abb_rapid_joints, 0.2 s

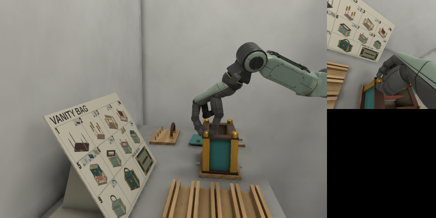R joints -28 16 95 -28 -86 48, 625 199 156, 0 1 -100, 91 -41 0, 12, tips 18 40 148, 31 71 150, 8 70 149, -14 51 67. Torso joints 784. Base. Camera 616 1001 373, 18 -97 -18, -98 -18 -1
MoveAbsJ [-28.3,16.3,94.7,-28.1,-86.5,48.3], vmax, fine, tool0;
g_MoveTo 11.9;
Set_thumb [18.1,39.8,148.0];
Set_index [31.2,71.3,149.8];
Set_middle [7.6,70.1,149.0];
Set_ring [-14.3,51.3,67.2];
Set_torso [783.7];
Set_base [0.0,0.0,0.0];

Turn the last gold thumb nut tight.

MoveAbsJ [-31.2,21.3,87.0,-35.8,-95.4,66.8], vmax, fine, tool0;
g_MoveTo 0.4;
Set_thumb [20.4,53.6,144.0];
Set_index [29.8,64.6,147.5];
Set_middle [7.4,64.9,146.8];
Set_ring [-14.3,51.4,67.2];
Set_base [0.1,0.0,0.0];
